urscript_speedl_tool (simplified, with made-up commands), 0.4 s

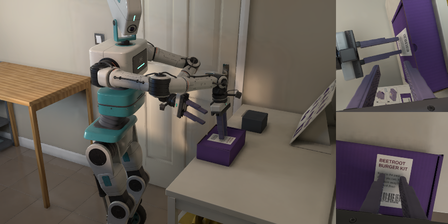R 256 757 1519, 12 99 -6, -47 0 -88, 30. L 172 711 1623, 74 21 -64, -13 98 17, 50. Base. Camera 1694, 0 39 92, 100 0 0

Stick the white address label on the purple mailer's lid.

right: speedl(in_tool([-0.054, 0.001, 0.019, 0.00, 0.00, 0.00]), a=5)
right: rq_move(195)
left: speedl(in_tool([-0.002, 0.000, 0.001, 0.00, 0.00, 0.00]), a=5)
left: rq_move(155)
set_base([0.000, 0.000, 0.000])
